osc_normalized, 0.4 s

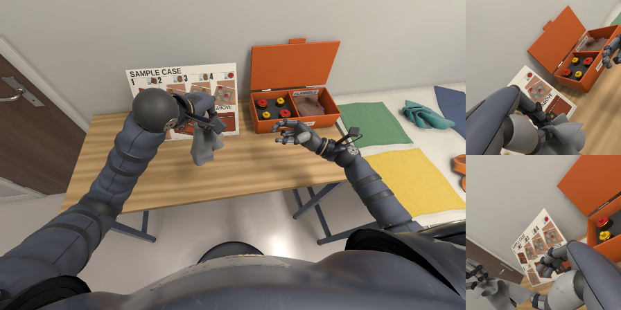R 465 -204 1062, 0 100 0, 100 0 0, 30, tips 15 24 124, 24 69 125, 6 69 125, -10 40 66, -21 39 60. L 475 8 1133, 16 -9 -98, -87 46 -18, 0, tips 13 -38 124, 24 -48 124, 6 -50 127, -10 -43 56, -22 -42 51. Base. Head -8 58. Camera 118 -10 1526, 52 -7 -85, -14 -99 0

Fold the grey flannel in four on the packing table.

[-0.032, 0.301, -0.045, 0.000, 0.000, 0.000, 0.37, 0.000, 0.000, 0.000, 0.000, 0.000, 0.000, 0.000, 0.000, 0.000, 0.000, 0.000, 0.000, 0.000, 0.000, 0.000, 0.031, 0.233, 0.269, -0.024, -0.066, 0.285, 1.00, 0.000, 0.000, 0.000, 0.000, 0.000, 0.000, 0.000, 0.000, 0.000, 0.000, 0.000, 0.000, 0.000, 0.000, 0.000, 0.000, 0.000, 0.000, 0.000, 0.000]
